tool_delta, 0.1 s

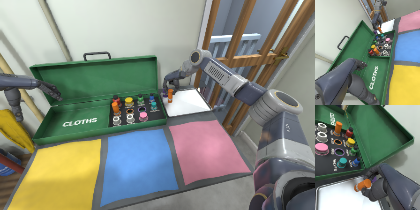R 72 421 570, 0 100 0, -84 0 55, 20, tips 15 30 124, 24 65 125, 6 64 125, -10 40 61, -21 40 55. L -386 294 313, 0 100 0, -55 0 -84, 96, tips 15 12 123, 21 -106 124, 4 -106 125, -13 -107 122, -28 -104 102. Base. Head -12 42. Camera 496, 0 67 74, 100 0 0

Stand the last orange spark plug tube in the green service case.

R500500500500500500485t501512497i499494498m500494498r500500497l500500498 L500500500 B500500500 E500501
